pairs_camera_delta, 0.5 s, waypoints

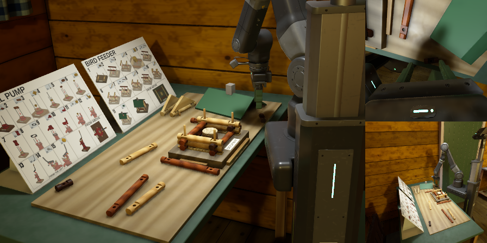R 274 -72 1616, 5 92 39, 7 -39 92, 66. Base. Camera 669, -6 -92 -39

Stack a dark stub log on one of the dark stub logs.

position x=+21 y=+12 z=+22 rotation rx=-0.2 ry=-2.2 rz=-1.2 | base forward=+0 left=+0 turn_left=+0.0
